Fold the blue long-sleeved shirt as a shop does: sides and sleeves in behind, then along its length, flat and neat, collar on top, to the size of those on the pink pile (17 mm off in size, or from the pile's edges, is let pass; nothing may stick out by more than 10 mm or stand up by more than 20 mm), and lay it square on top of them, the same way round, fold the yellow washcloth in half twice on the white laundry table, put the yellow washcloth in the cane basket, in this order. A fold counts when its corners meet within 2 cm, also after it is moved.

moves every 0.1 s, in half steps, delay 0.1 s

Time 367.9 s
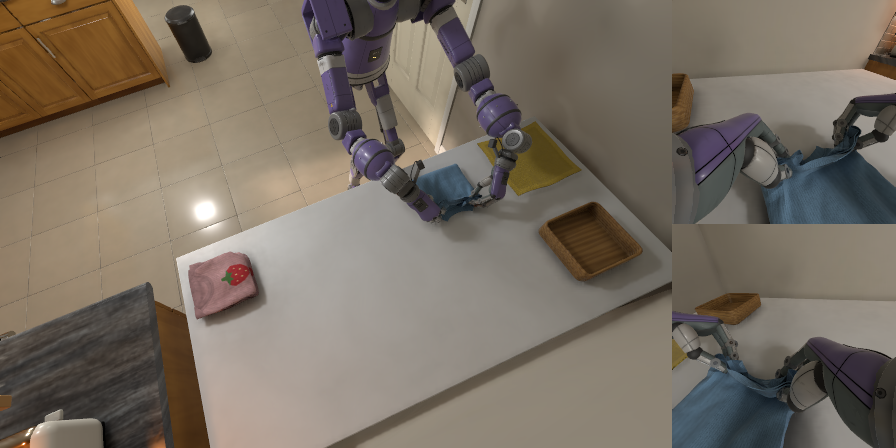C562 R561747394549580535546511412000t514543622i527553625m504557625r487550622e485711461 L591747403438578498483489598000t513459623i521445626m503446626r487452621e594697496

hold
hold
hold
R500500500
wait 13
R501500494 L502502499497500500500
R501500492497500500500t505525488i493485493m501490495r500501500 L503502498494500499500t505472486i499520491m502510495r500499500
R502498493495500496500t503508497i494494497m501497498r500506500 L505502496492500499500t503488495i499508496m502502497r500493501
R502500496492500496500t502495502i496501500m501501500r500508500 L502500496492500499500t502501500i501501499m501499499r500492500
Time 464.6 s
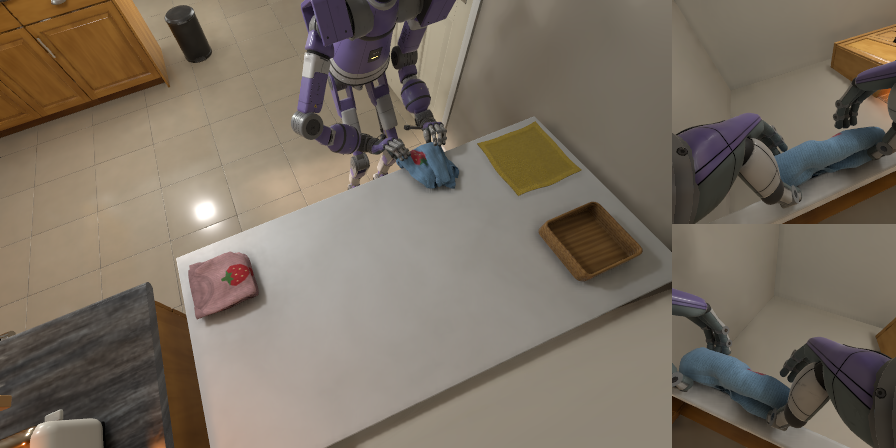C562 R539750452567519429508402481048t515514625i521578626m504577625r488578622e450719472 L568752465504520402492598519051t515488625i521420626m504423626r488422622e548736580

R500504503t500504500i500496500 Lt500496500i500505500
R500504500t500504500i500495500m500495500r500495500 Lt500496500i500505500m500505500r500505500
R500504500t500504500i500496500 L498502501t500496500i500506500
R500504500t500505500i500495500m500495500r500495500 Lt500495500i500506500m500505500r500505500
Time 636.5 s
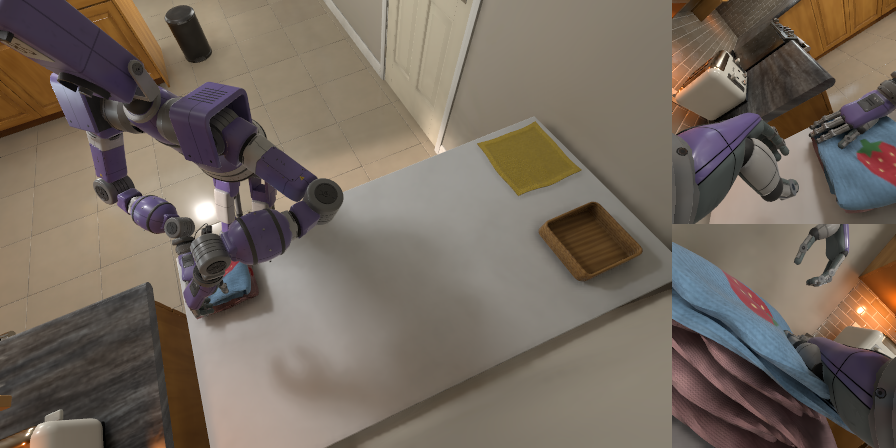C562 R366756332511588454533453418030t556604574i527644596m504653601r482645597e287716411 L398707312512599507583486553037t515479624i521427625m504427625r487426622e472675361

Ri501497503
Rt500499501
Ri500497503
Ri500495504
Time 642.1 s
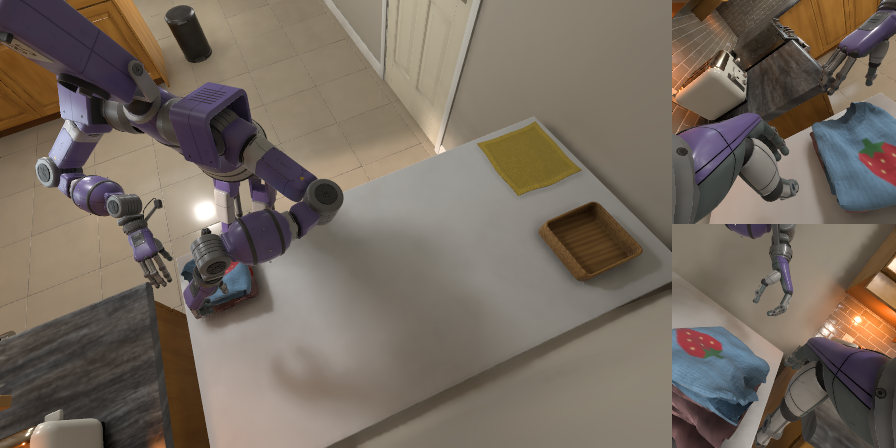C562 R346726340521589460542455421096t517489624i521604625m504606626r487608621e258692411 L398707312512599507583486553037t515479624i521427625m504427625r487426622e472675361

R506492478510502503500t499510502i500495501m500498500r500493500
R508490471512502503500t499504500i500497500m500497500r500496500
R510490470514502502500t500505500i500496500m500493500r500494500
R509492468515502503500t500505500i500495499m500489500r500494500e513476448
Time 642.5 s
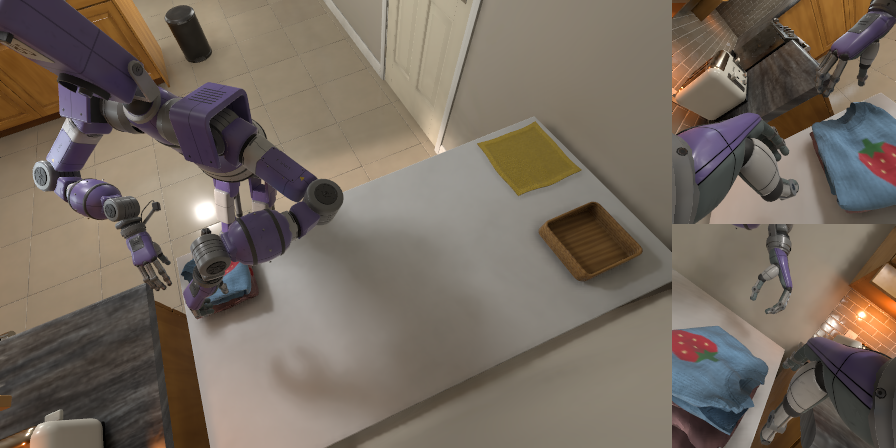C562 R348724334519593468541463417087t515496624i521595627m504601626r488600621e260689402 L398707312512599507583486553037t515479624i521427625m504427625r487426622e472675361

R509494466515502503500t500507500i500497498m500489500r500492500e514474446
R510496467515502503500m500488500
R511498469516502505500t500504498i500495499m500494500r500493500
R513498468515502503500t500508499i500490500m500495500r500489500
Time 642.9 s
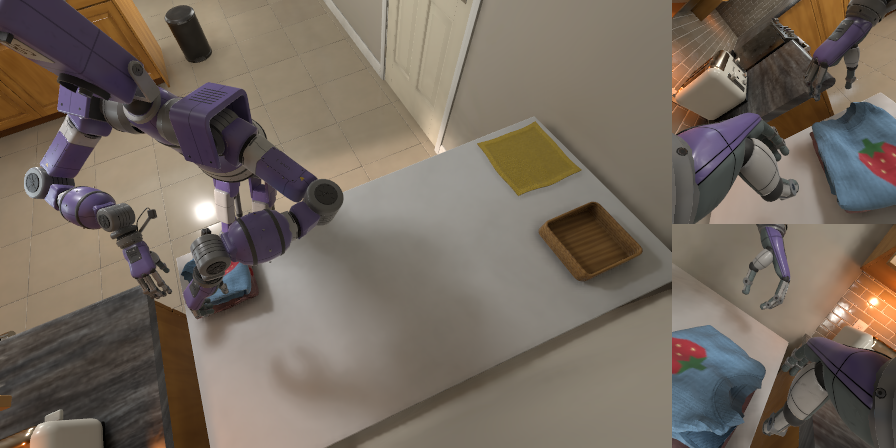C562 R350723328516596478541473413072t515503625i521591625m504589626r488592621e264684391 L398707312512599507583486553037t515479624i521427625m504427625r487426622e472675361

R513502470515504503500t500511500i500489500m500493500r500492500
R511506472515504503500t500510500i500490500m500490500r500490500
R511508472517504502500t500504500i500499500m500497500r500495500
R509510476514504502500t500499500i500499500m500499500r500498500
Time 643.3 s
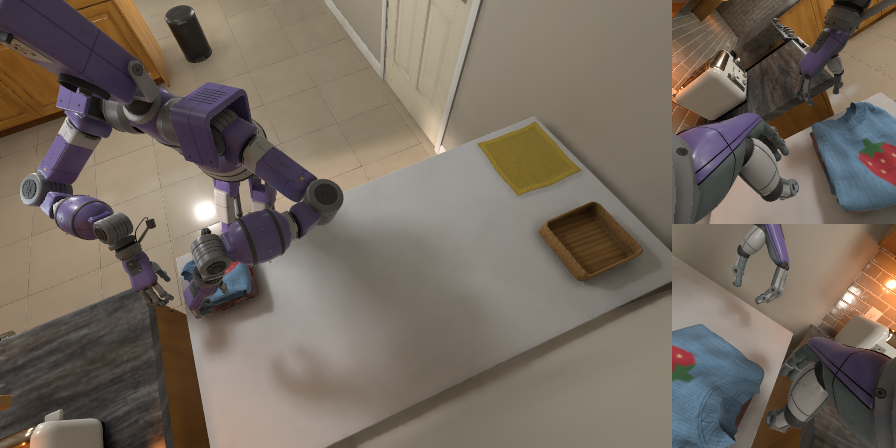C562 R352724322513599489539485409050t515514624i521579626m504580626r488581621e269681383 L398707312512599507583486553037t515479624i521427625m504427625r487426622e472675361

R507512477512502503500t500503500i500494500m500495500r500496500
R505512481512502503500t500509500i500495500m500491500r500495500
R506510485511502502500t500510500i500494500m500494500
R506506491t500504500i500495500m500494500r500495500
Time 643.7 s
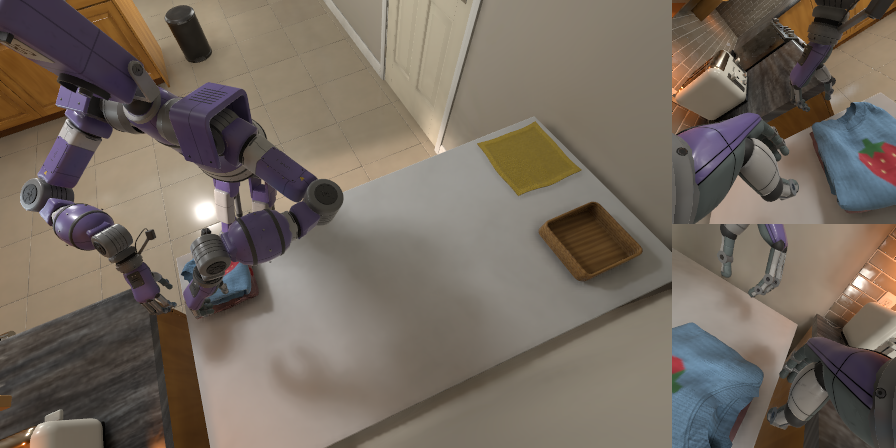C562 R354727317511599500538496407038t515521625i521574626m504573626r488575621e274680378 L398707312512599507583486553037t515479624i521427625m504427625r487426622e472675361

Rt500499500i500498500m500499500r500495500
Rt500504499i500496499m500497499
Rt500501500i500498500m500499500r500499500
R498502501t500503499i500497499m500498499r500499500
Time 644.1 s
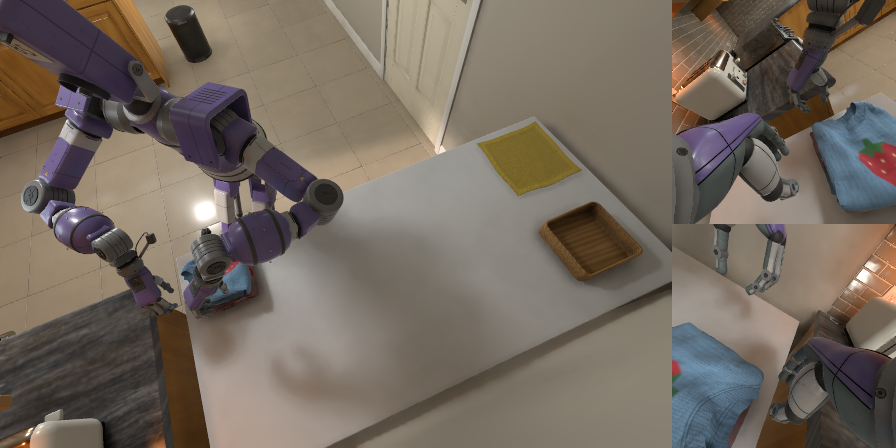C562 R354727317511599501538497407032t515524624i521570625m504571625r488571621e274680378 L398707312512599507583486553037t515479624i521427625m504427625r487426622e472675361

R496504501t500507498i500495499m500497499
R494508502503500500500t499500500i500501500m500499500
R494510505504500499500m500501501
R492510506504500499500
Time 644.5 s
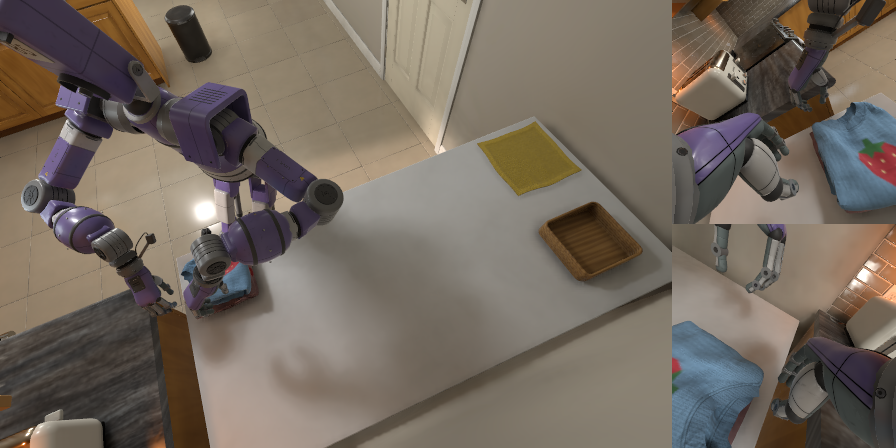C562 R353729317511599502538498407027t515526623i521568625m504569625r488570621e274681378 L398707312512599507583486553037t515479624i521427625m504427625r487426622e472675361

R494510505
R492510503503500500500
R494512505504500499500e496496501
R494512505504500499500
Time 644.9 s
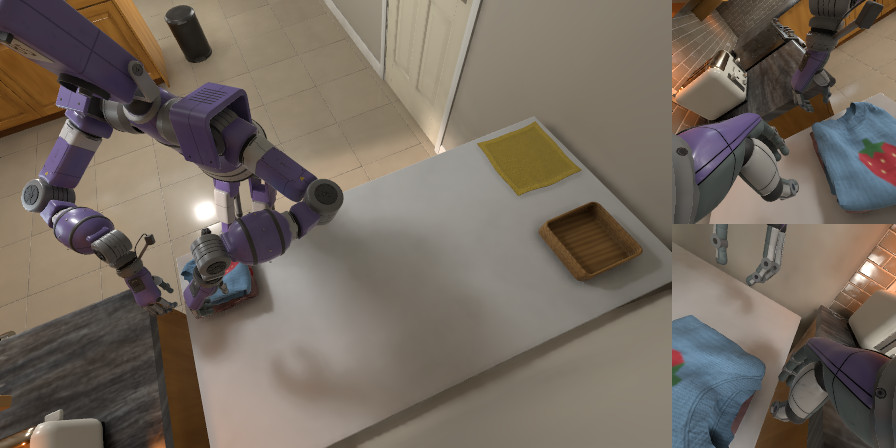C562 R352731319511599505538500407031t515524624i521570625m504570626r488570621e273681379 L398707312512599507583486553037t515479624i521427625m504427625r487426622e472675361

R495512504504500502500
R495514504504500502500
R497514502504500499500
R497514502504500499500
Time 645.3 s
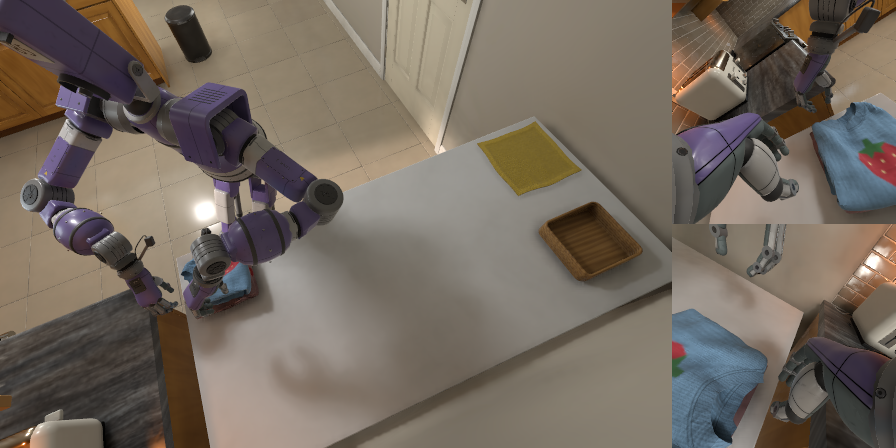C562 R351734320511599508538503407031t515524624i521570625m504570626r488570621e273681380 L398707312512599507583486553037t515479624i521427625m504427625r487426622e472675361

R497516502504500499500
R498516501504500499500
R500518500
R501520502504500502500
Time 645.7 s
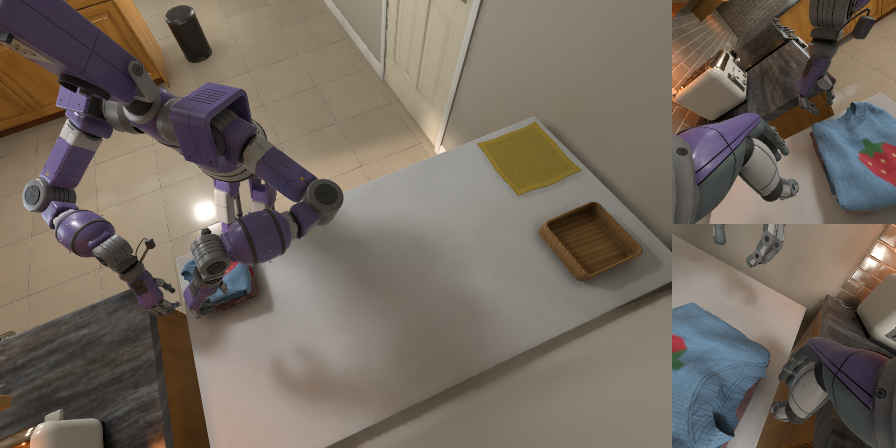C562 R350738320511599511538506408031t515524624i521570625m504570626r488570621e273682380 L398707312512599507583486553037t515479624i521427625m504427625r487426622e472675361

R502518503504500502500
R503518500503500500500
R503518500504502499500
R504516502
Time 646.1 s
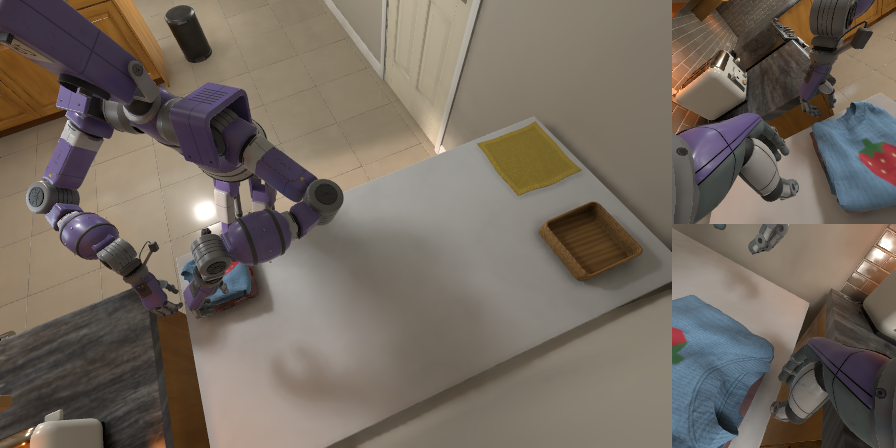C562 R351742321511598514537509408031t515524624i521570625m504570626r488570621e275684380 L398707312512599507583486553037t515479624i521427625m504427625r487426622e472675361

R507512502503500500500
R511510504
R514506505
R512502506
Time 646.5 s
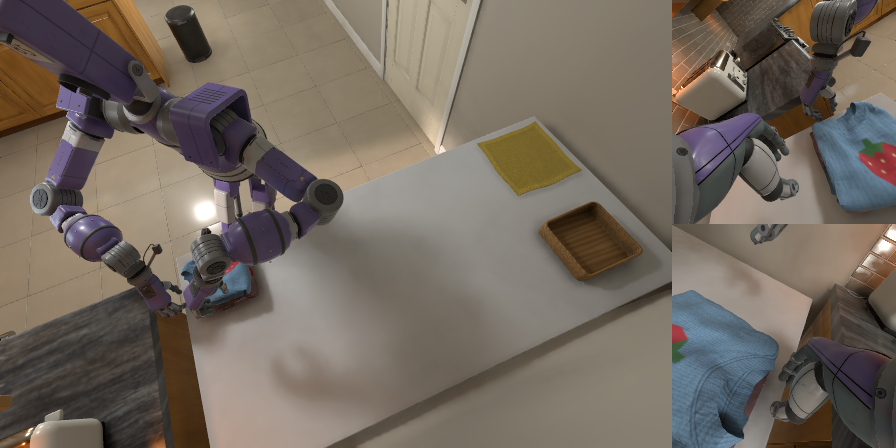C562 R353744321511598516537511408032t515524624i521570625m504570626r488570621e277685379 L398707312512599507583486553037t515479624i521427625m504427625r487426622e472675361

R511492504
R508486504
R507482502
R507484502
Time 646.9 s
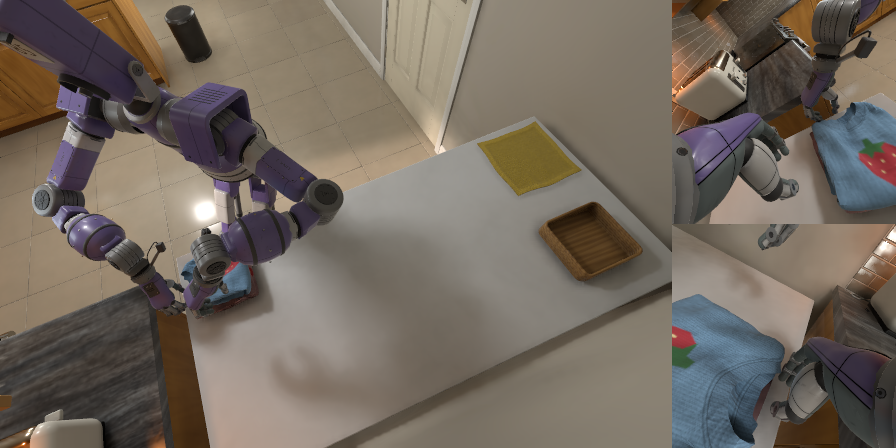C562 R355742322511598515537510408032t515524624i521570625m504570626r488570621e277685378 L398707312512599507583486553037t515479624i521427625m504427625r487426622e472675361

R507486502
R507486502
R507486502
R508488504e502490493
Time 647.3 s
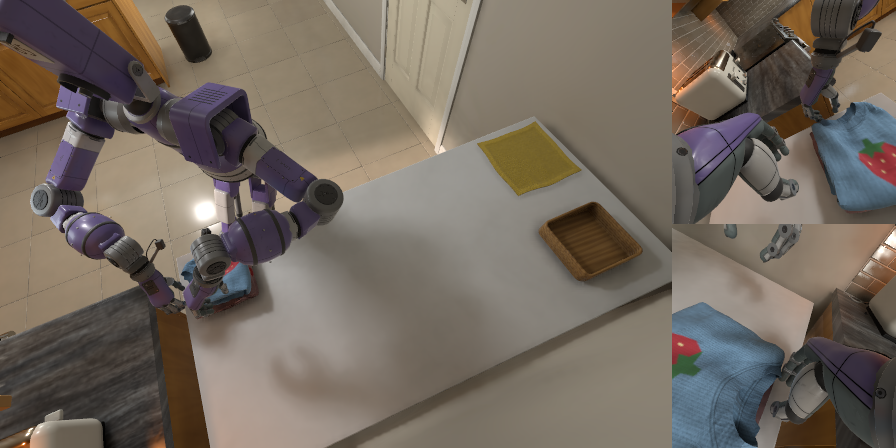C562 R356739323511598515537510408032t515524624i521570625m504570626r488570621e277684378 L398707312512599507583486553037t515479624i521427625m504427625r487426622e472675361

R511492504
R512494503
R511498504
R511498504498500501500
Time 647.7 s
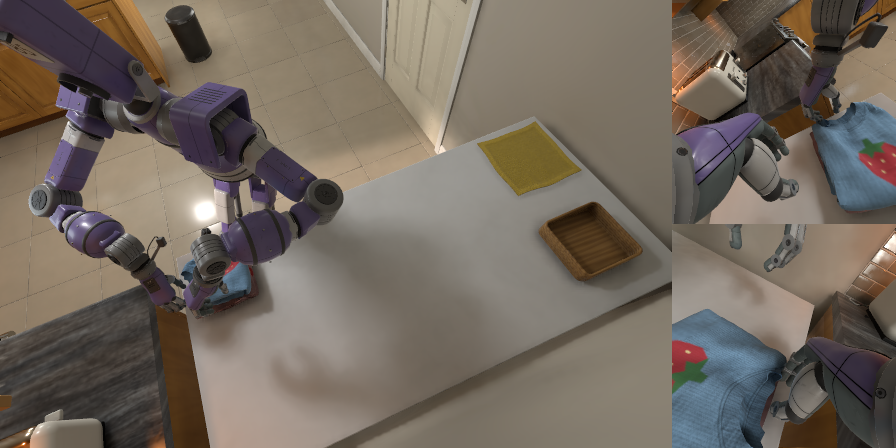C562 R358737324511598516537511408032t515524624i521570625m504570626r488570621e278683376 L398707312512599507583486553037t515479624i521427625m504427625r487426622e472675361

R511500504
R509500506500500503500
R505500504
hold
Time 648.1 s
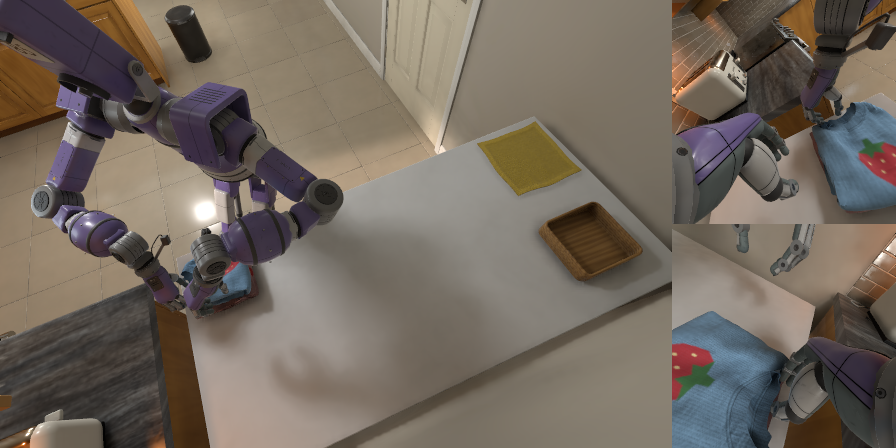C562 R360737325509598515537510408032t515524624i521570625m504570626r488570621e280683376 L398707312512599507583486553037t515479624i521427625m504427625r487426622e472675361

hold
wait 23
R496498498
R492496496
R488494494
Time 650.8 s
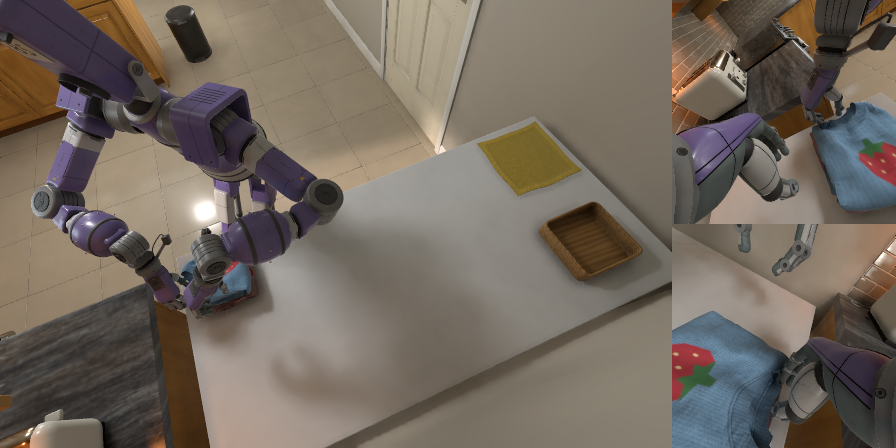C562 R360737324509598515537511408032t515524624i521570625m504570626r488570621e279683376 L398707312512599507583486553037t515479624i521427625m504427625r487426622e472675361

R486492495500498500500
R486490495497498500500
R488490494
R487488492496500501500
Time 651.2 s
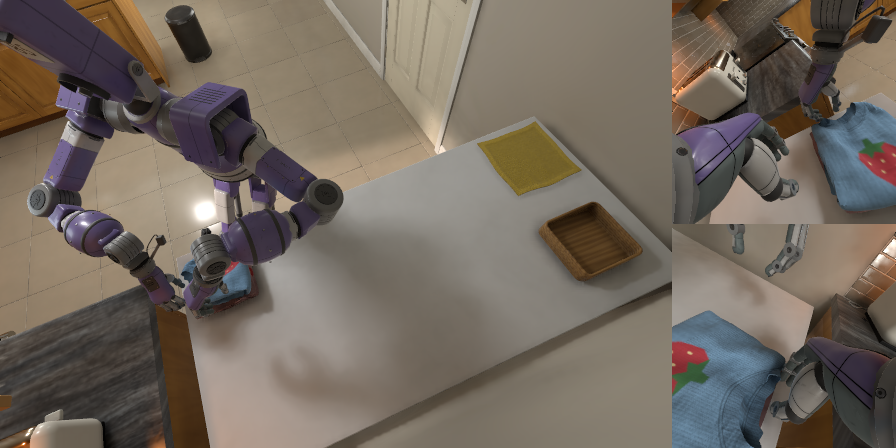C562 R357735323509599514538509408032t515524624i521570625m504570626r488570621e277682376 L398707312512599507583486553037t515479624i521427625m504427625r487426622e472675361

R488486491494500499500
R490486490494500499500
R492486489494500499500
R494488492494500499500
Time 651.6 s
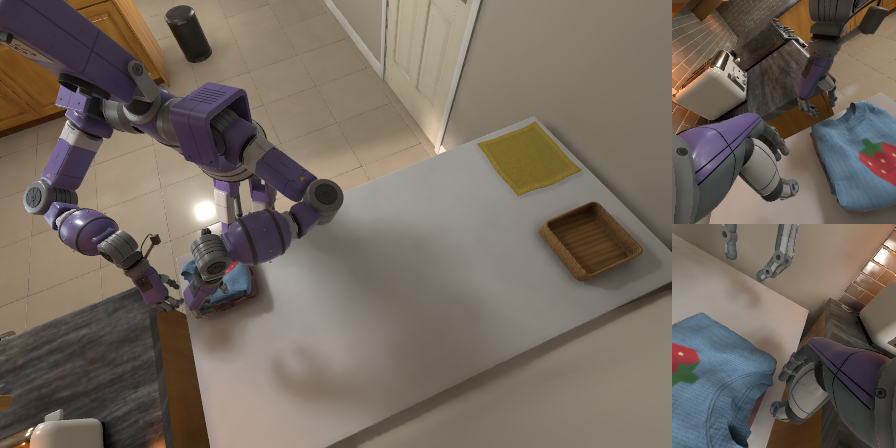C562 R355732321510599510538506408032t515524624i521570625m504570626r488570621e275681377 L398707312512599507583486553037t515479624i521427625m504427625r487426622e472675361

R495488494494500499500
R498488494493500500500
R498490494493500500500
R499492496494500499500
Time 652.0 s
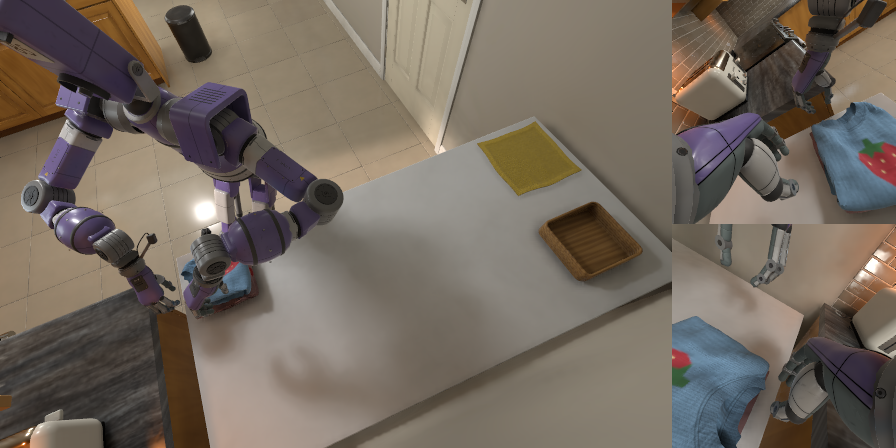C562 R354729319510599505538501407032t515524624i521570625m504570626r488570621e274680378 L398707312512599507583486553037t515479624i521427625m504427625r487426622e472675361

R499492496496500498500
R499494496496500498500
R500494497494500499500
hold
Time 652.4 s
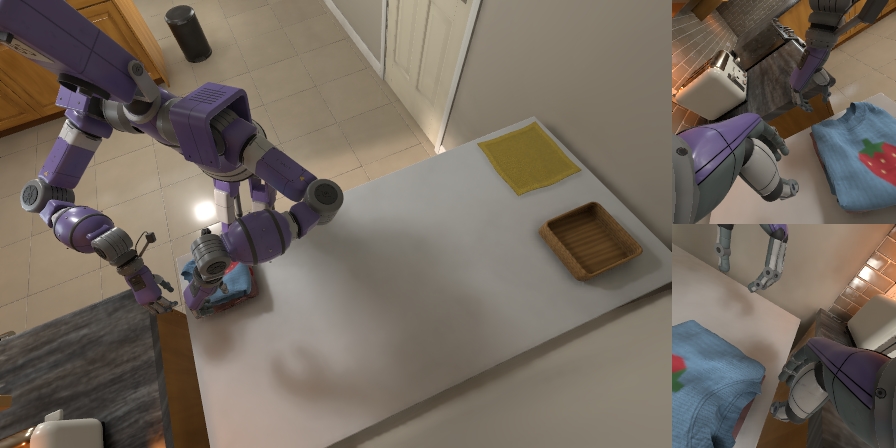C562 R354728318511599501538497407032t515524624i521570625m504570626r488570621e274680378 L398707312512599507583486553037t515479624i521427625m504427625r487426622e472675361

hold
hold
R496480501499510498500
R492458503496520495500e490488500
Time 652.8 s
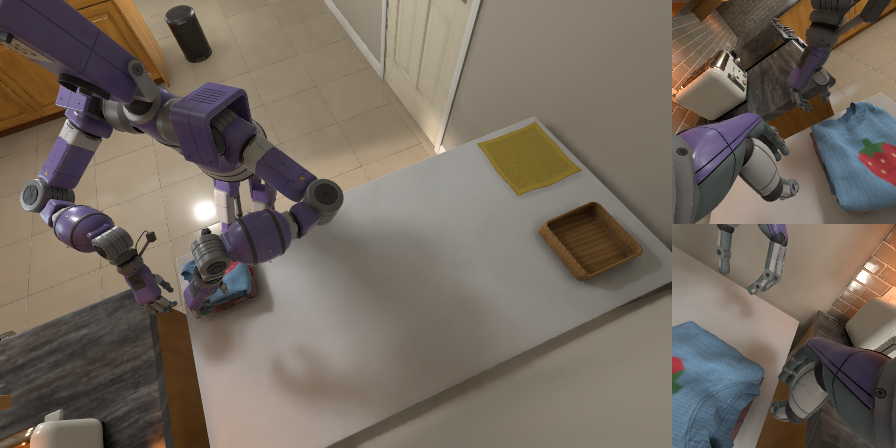C562 R354727318511599500537496407032t515524624i521570625m504570626r488570621e273680379 L398707312512599507583486553037t515479624i521427625m504427625r487426622e472675361

R490454507496526495500
R489460508496528495500
R488468507498530497500
R486472508498532497500
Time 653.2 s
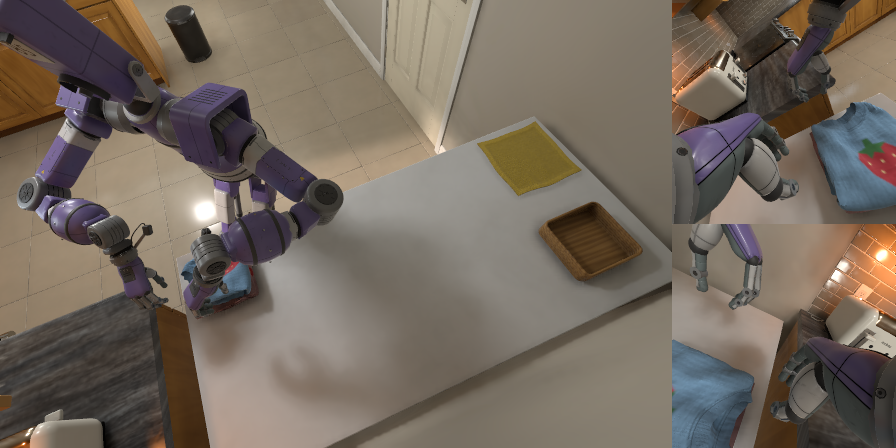C562 R351718319514599495517492402032t515524624i521570625m504570626r488570621e272679379 L398707312512599507583486553037t515479624i521427625m504427625r487426622e472675361

R486474508498534497500
R486478508498534497500
R486484508498532497500
R486488508499530498500e508500494
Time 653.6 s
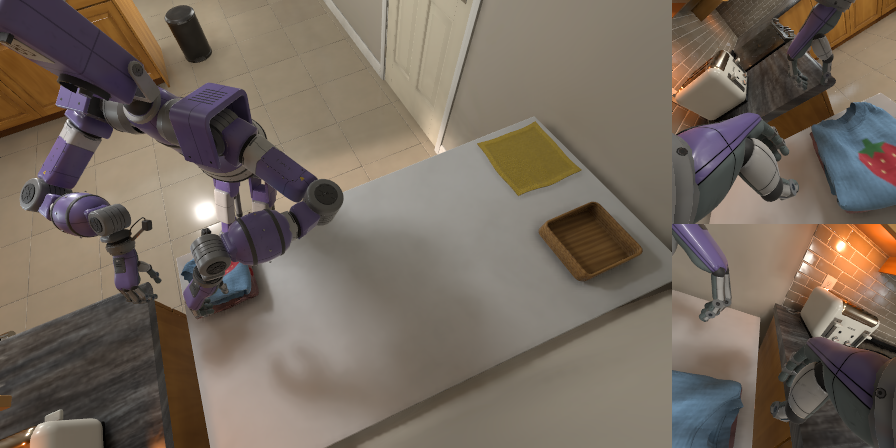C562 R348712321515598489492490401032t515524624i521570625m504570626r488570621e273681378 L398707312512599507583486553037t515479624i521427625m504427625r487426622e472675361

R486492508499526498500
R489496506499522498500
R495500504
R498500501500504500500
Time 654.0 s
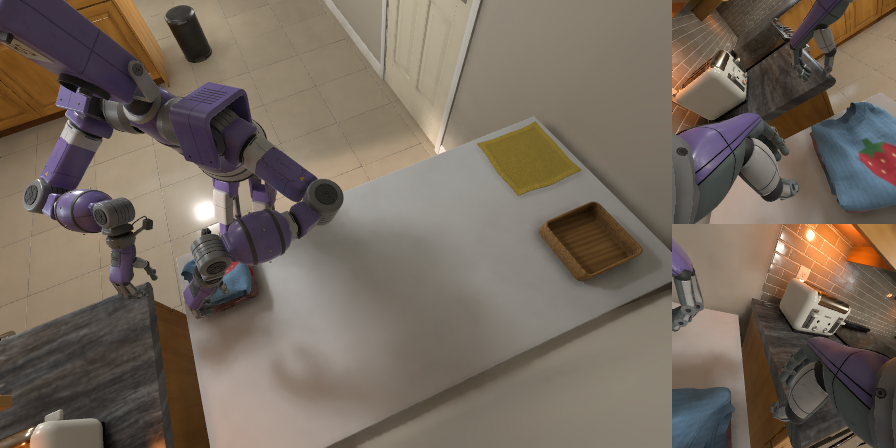C562 R346711322514598485473490404032t515524624i521570625m504570626r488570621e275681378 L398707312512599507583486553037t515479624i521427625m504427625r487426622e472675361

hold
hold
hold
B498502503
B495506508
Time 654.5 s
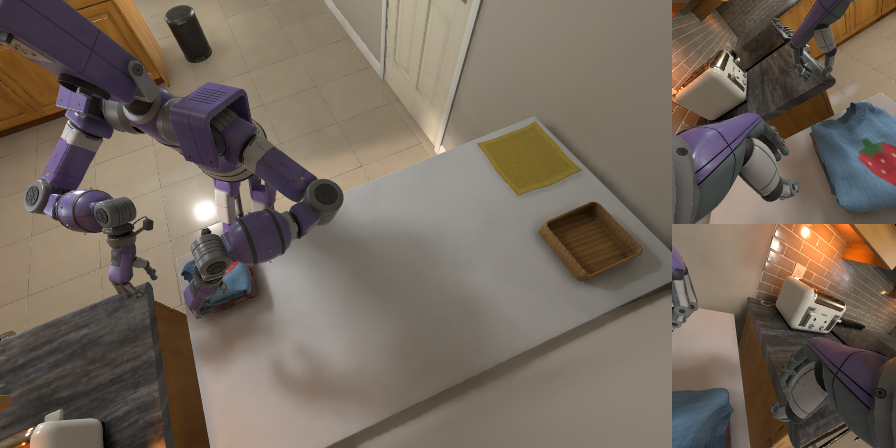C562 R347711322514598486474490404032t515524624i521570625m504570626r488570621e275681378 L399707312512599507583486554037t515479624i521427625m504427625r487426622e472675361

B492511515
B489516521
B485520526
B482523531
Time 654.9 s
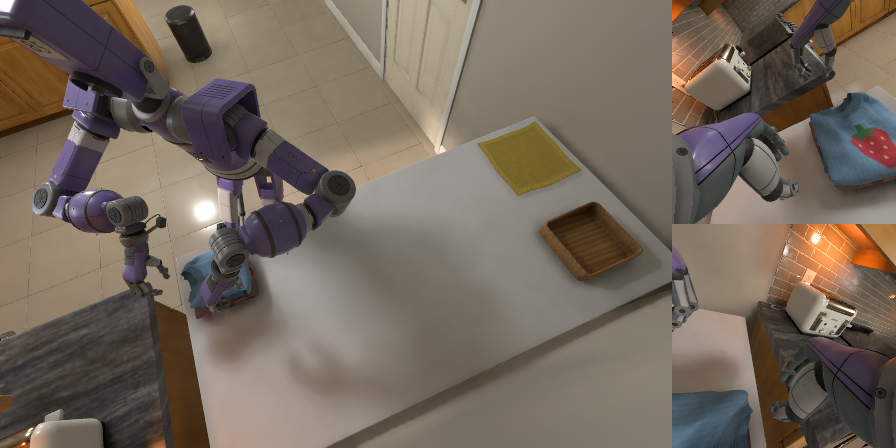C562 R360711323515598486479490403032t515524624i521570625m504570626r488570621e286681374 L413707316512599507580486559037t515479624i521427625m504427625r487426622e484675370

B480526535
B477529540
B475532543
B474533545
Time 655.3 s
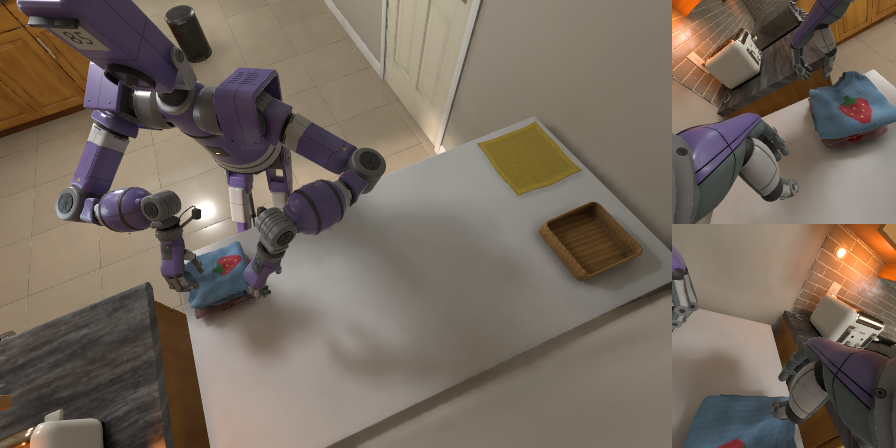C562 R388711328516598488491490401032t515524624i521570625m504570626r488570621e308681370 L441707327511599509573486567037t515479624i521427625m504427625r487426622e505675389

B472535548
B472535549
B471536550
B472536548
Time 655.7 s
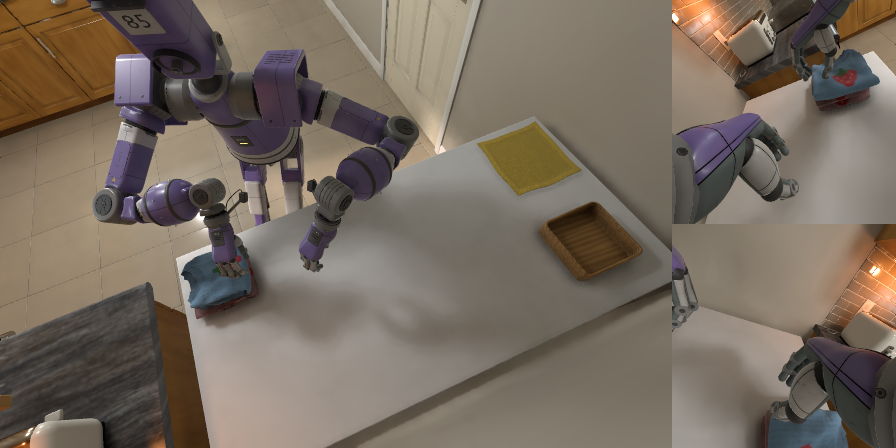C562 R425711341518598491507490401032t515524624i521570625m504570626r488570621e336681369 L478707349509599510560486579037t515479624i521427625m504427625r487426622e528675417

B472536548
B473534546
B475531543
B477529540
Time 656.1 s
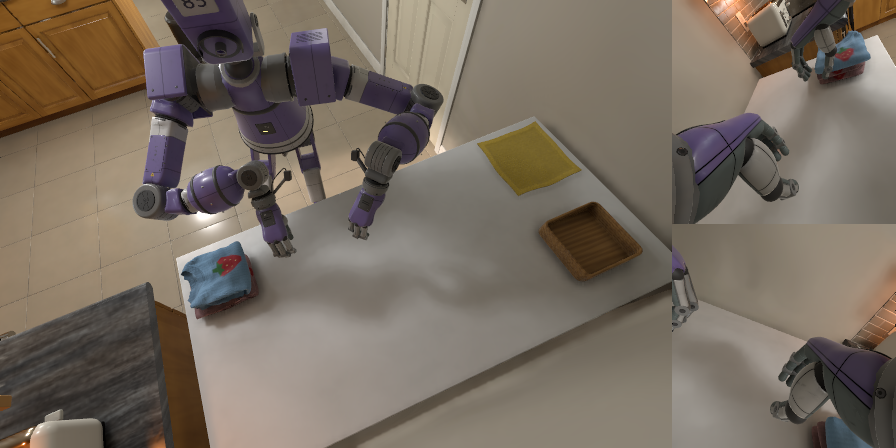C562 R455711356519598494521490403032t515524624i521570625m504570626r488570621e363681371 L506707371507599511549487586037t515479624i521427625m504427625r487426622e546675446

B480526537
B482524532
B485520527
B488516521
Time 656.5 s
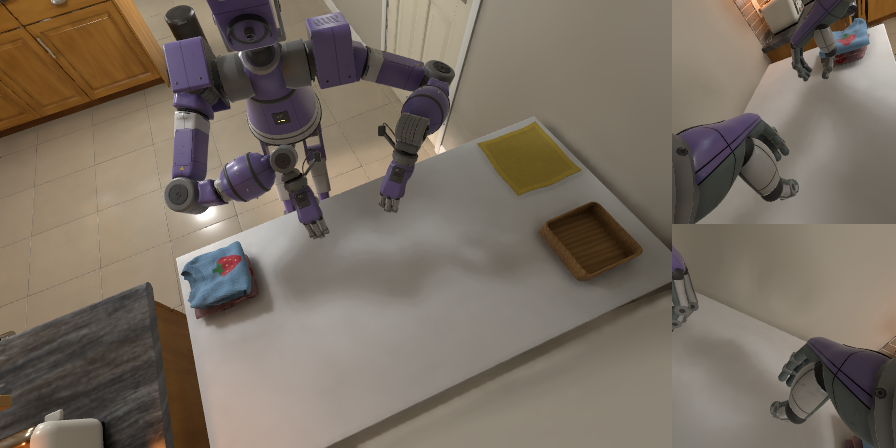C562 R471711367520598495529490405032t515524624i521570625m504570626r488570621e382681375 L522707386506599512541487590037t515479624i521427625m504427625r487426622e556675468

B491512516
B495507510
B498503504
B500502503
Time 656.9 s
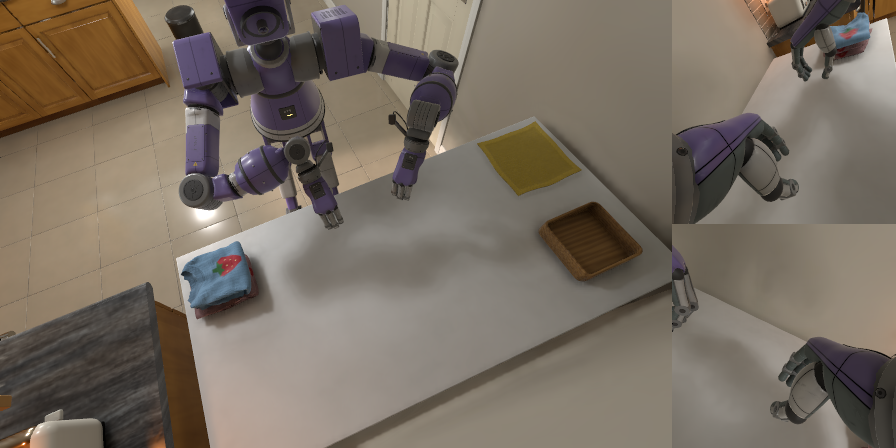C562 R478711372520598496532490406032t515524624i521570625m504570626r488570621e388681377 L527707393506599512538486591037t515479624i521427625m504427625r487426622e559675475

B502505506
B504510511
L504502502501500502500 B506515516
B507519520
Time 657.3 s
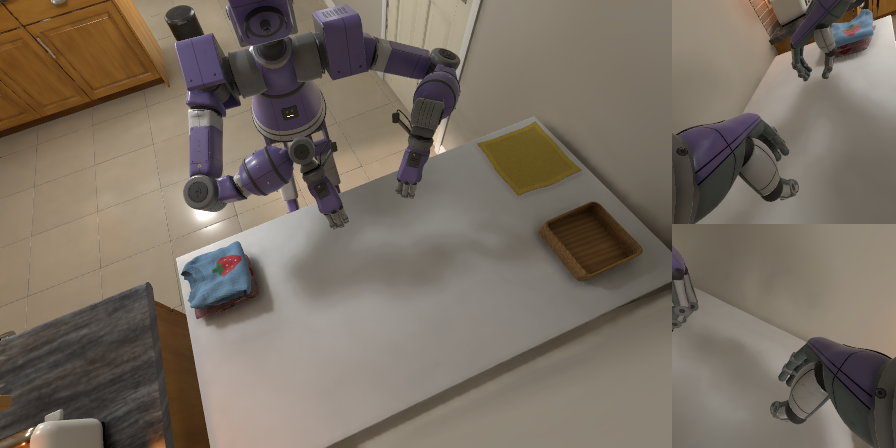C562 R485711372520598497535490407032t515524624i521570625m504570626r488570621e395681375 L533707395505599513535486592037t515479624i521427625m504427625r487426622e563675478

B507522524
B508525528
B510527531
B511531535
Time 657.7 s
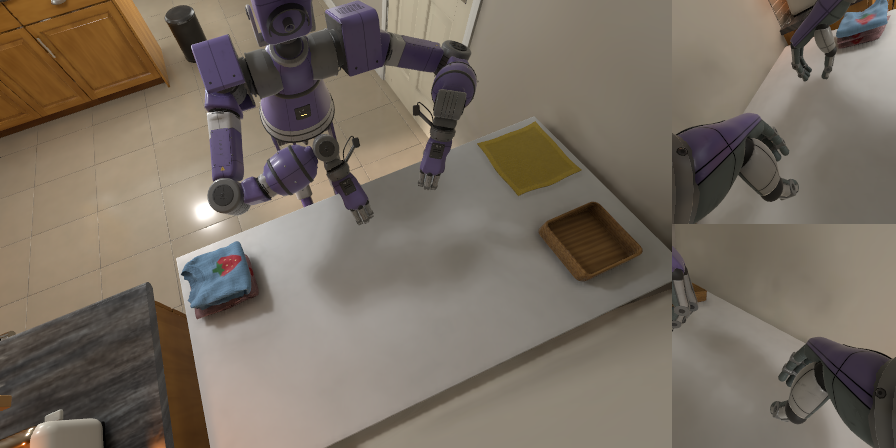C562 R504711376520598498543490410032t515524624i521570625m504570626r488570621e414681371 L550707403504599513528486595037t515479624i521427625m504427625r487426622e574675488

B512534538
B512536540
B512536541
B513538543
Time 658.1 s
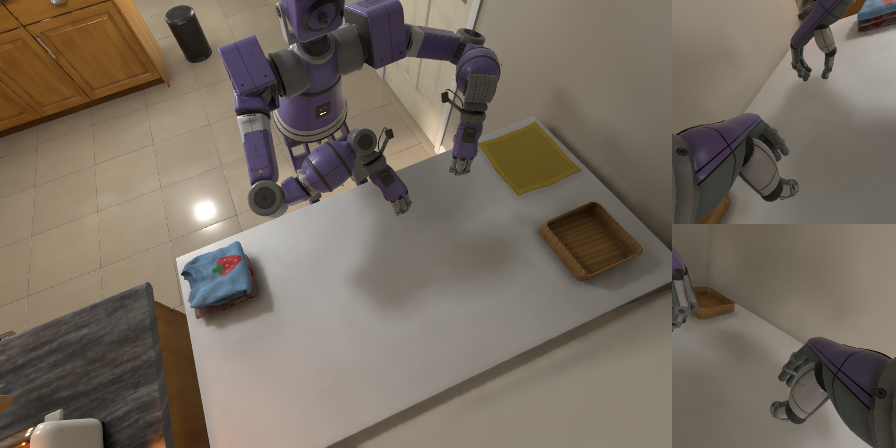C562 R535711386520598501555490417032t515524624i521570625m504570626r488570621e443681368 L578707418502599514514486598037t515479624i521427625m504427625r487426622e587675504

B513537542
B513538543
L500500500 B513538542
B512537541
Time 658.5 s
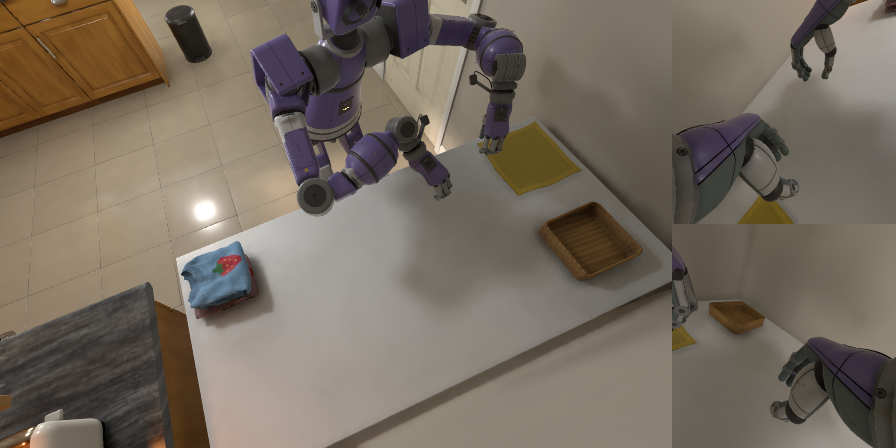C562 R560711397520598503564490424032t515524624i521570625m504570626r488570621e475681369 L599707434501599514503486599037t515479624i521427625m504427625r487426622e599675523

B512536540
B512534538
B511532536
B510529533
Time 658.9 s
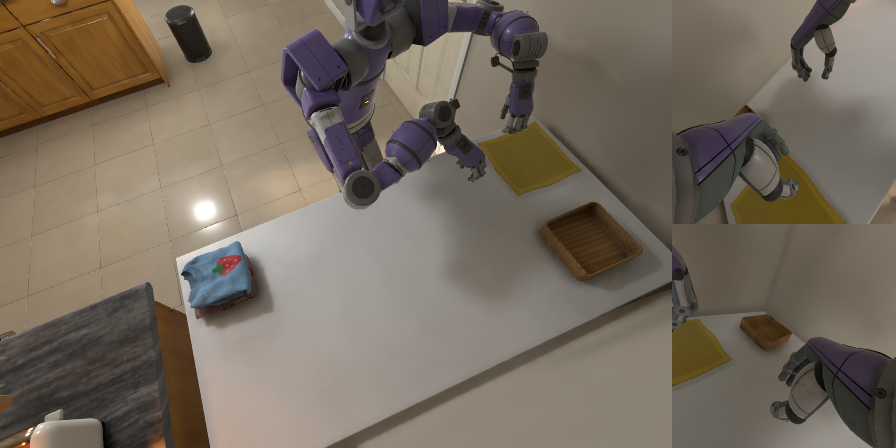C562 R587711413519598506573490433032t515524624i521570625m504570626r488570621e503681374 L620707455499599514490486599037t515479624i521427625m504427625r487426622e608675541

B509527530
B508523526
B507520523
B506516519
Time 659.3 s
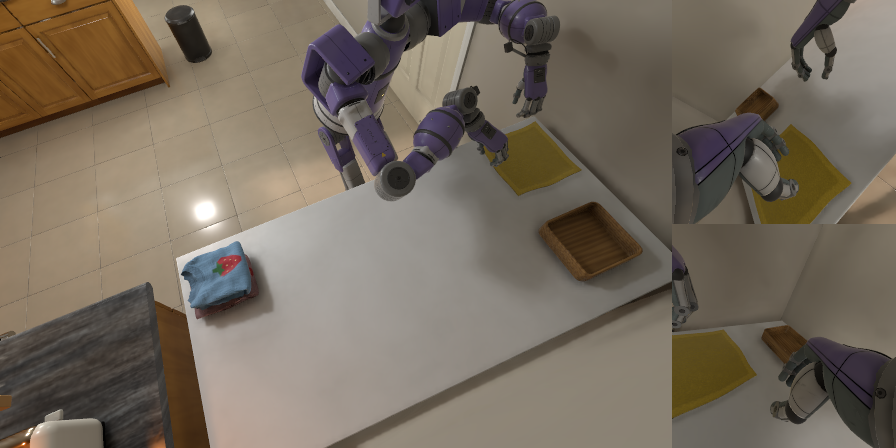C562 R600711423519598507578490438032t515524624i521570625m504570626r488570621e522681379 L631707468498599514483486598037t515479624i521427625m504427625r487426622e613675554

B505513515
B503508510
B502504505
hold
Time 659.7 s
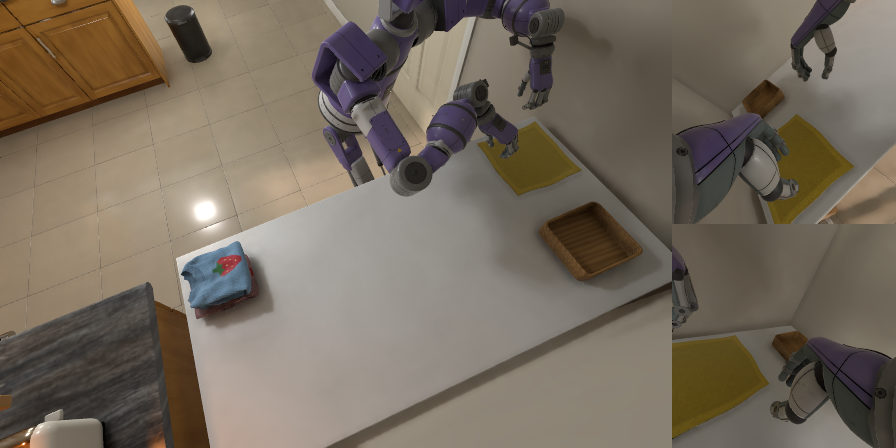C562 R606711428519598508580490441032t515524624i521570625m504570626r488570621e529681382 L635707474497599514480486597037t515479624i521427625m504427625r487426622e615675560

hold
hold
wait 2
Lt500504501i499495502m500504498r500501500
Lt500514502i498485502m500517487r501514493
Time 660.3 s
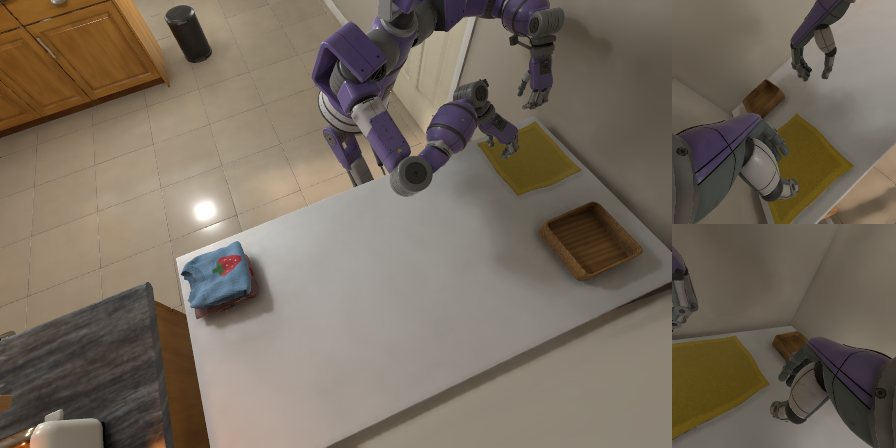C562 R606711428519598508580490441032t515524624i521570625m504570626r488570621e529681381 L635707473497599514480486597037t515479624i521427625m504427625r487426622e615675559

Lt500524501i496475500m501528467r502530476
Lt500527498i495475497m502523458r502531457
Lt500520497i496482497m502512465r502518454
Lm501502481r501506472
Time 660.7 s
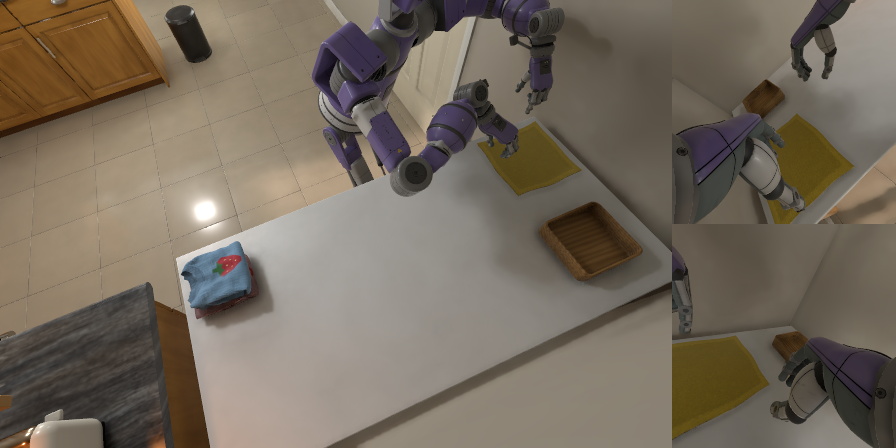C562 R606711428519598508580490441032t515524624i521570625m504570626r488570621e529681381 L635707473497599514480486597066t515508624i516397624m506456582r490460580e615675559

Lr500500487
Lm500500497r500499495
Lr500499497
hold
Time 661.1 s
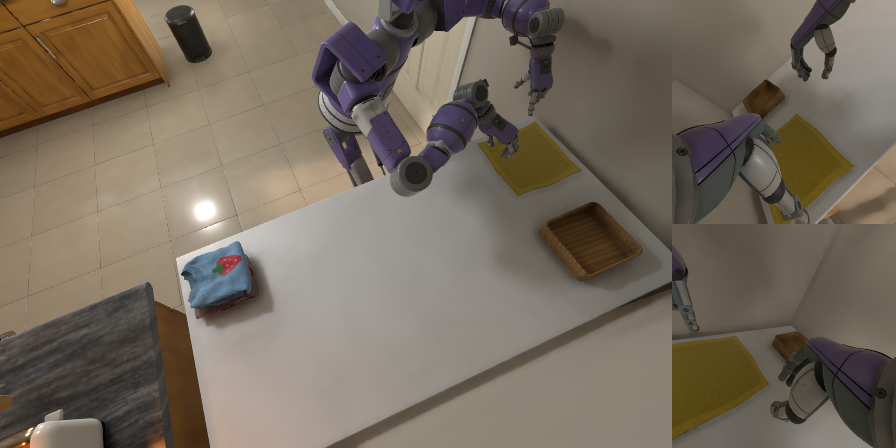C562 R606711428519598508580490441032t515524624i521570625m504570626r488570621e529681381 L635707473497599514480486597071t515512623i515396624m506456575r490460567e615675559

hold
Rt500499501i500502501m500499499
Rt500491502i499510502m500491494r500495498
Rt500479502i497519502m501478478r501479485
Rt501474500i496529499m501477463r502472468
Rt501474497i498525497m500484460r502476454
